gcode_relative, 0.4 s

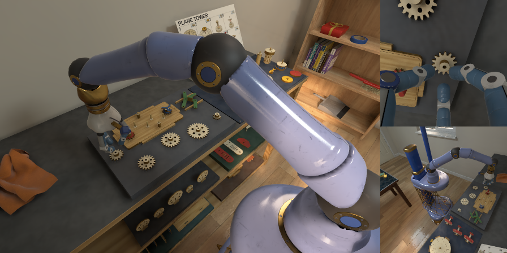R 631 166 94, -1 1 -100, 42 91 0, 21, tips 0 -21 146, 15 8 145, -15 9 145. Base. Camera 162 329 606, 47 -53 -71, -75 -66 0

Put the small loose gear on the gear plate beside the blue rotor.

G91 G1 X3.4 Y2.7 Z-13.1 A0.2 B-0.2 C-0.3 S27.1
M100 (thumb) 0.0 1.6 1.0
M100 (index) 3.6 1.8 1.1
M100 (middle) -3.6 1.8 1.1
